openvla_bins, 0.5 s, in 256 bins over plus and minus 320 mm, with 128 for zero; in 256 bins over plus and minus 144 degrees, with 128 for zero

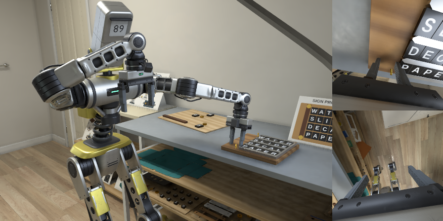R -95 -19 971, 4 97 24, -70 20 -69, 110. L 329 152 1339, -11 99 9, 71 14 -69, 40. Base. Camera 519, -4 -97 -24

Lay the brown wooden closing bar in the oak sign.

128 128 128 128 128 128 255 125 114 127 128 128 128 72 128 128 128
